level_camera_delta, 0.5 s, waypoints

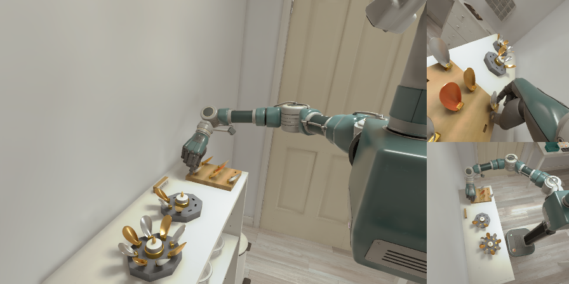R -49 454 871, -18 98 -8, -31 -13 -94, 11, tips 15 28 124, 15 66 126, 7 44 74, -10 40 66, -22 39 59. Camera 490, 2 36 93, 100 -6 0

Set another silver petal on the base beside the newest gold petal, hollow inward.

R501504499500500500492t501505500i501493500m500500500r500500499l501500500
